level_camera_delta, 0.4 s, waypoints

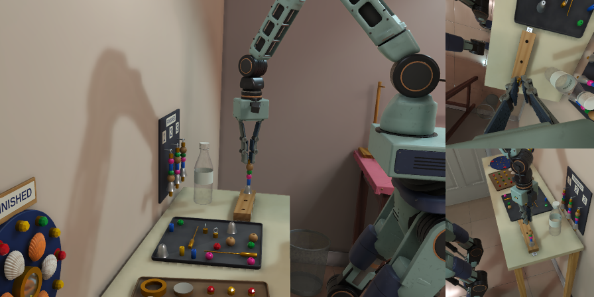R 93 340 1298, 0 100 -1, -93 0 -36, 12. Base. Camera 499, 1 24 97, 100 -4 0

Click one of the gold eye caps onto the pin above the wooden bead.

R506486548501498501488 B500500500
